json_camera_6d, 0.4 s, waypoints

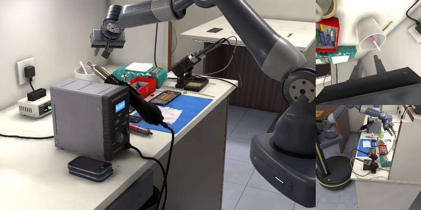R -201 -190 1560, -31 37 88, -94 2 -34, 34. Camera 1314, 0 -94 -35
{"arm": {"position": [-0.201, -0.190, 1.560], "rotation": [0.144, 0.931, -0.337, -0.939, 0.020, -0.345], "gripper": 0.034}}

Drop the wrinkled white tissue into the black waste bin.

{"arm": {"position": [-0.151, -0.178, 1.531], "rotation": [-0.153, 0.859, -0.489, -0.985, -0.173, 0.004], "gripper": 0.034}}
